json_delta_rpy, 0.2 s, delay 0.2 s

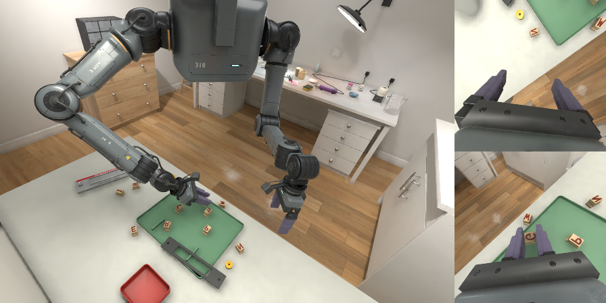R 326 -77 873, 1 76 -64, 100 0 1, 25. L 520 125 977, 8 -12 -99, -98 19 -10, 94. Base. Camera 877 -203 1580, -74 25 -63, 25 96 10

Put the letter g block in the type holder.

{"right": {"grip": 0.23}, "base": {"forward": -15.5, "left": 11.3, "turn_left": -4.2}}
